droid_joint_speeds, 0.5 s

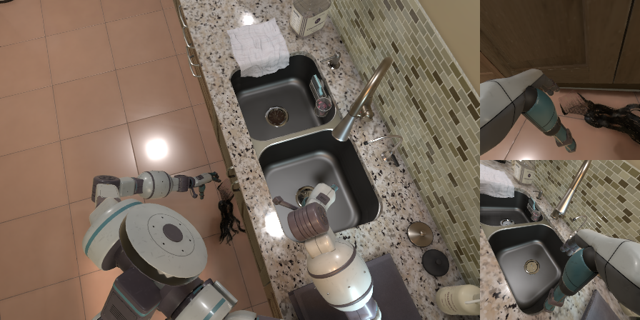R joints 139 61 -57 129 -95 105 -116, 587 -223 1098, 0 0 -100, 100 0 0, 119, tips 21 -14 152, 30 130 154, 6 130 155. L joints 45 43 -52 72 5 -9 67, 581 318 152, 3 -27 -96, -100 -1 -3, 119, tips 22 14 152, 30 -130 154, 6 -130 154. Torso joints 231. Camera 196 -250 2255, 28 25 -93, 67 -74 1

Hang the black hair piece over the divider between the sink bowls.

[0.05, -0.02, 0.02, -0.02, 0.03, 0.03, 0.00, 0.00, 0.000, 0.000, 0.000, 0.000, 0.000, 0.000, 0.000, 0.000, 0.000, -0.05, -0.04, 0.14, 0.00, 0.31, 0.01, -0.41, 0.00, 0.000, 0.000, 0.000, 0.000, 0.000, 0.000, 0.000, 0.000, 0.000, -0.022]
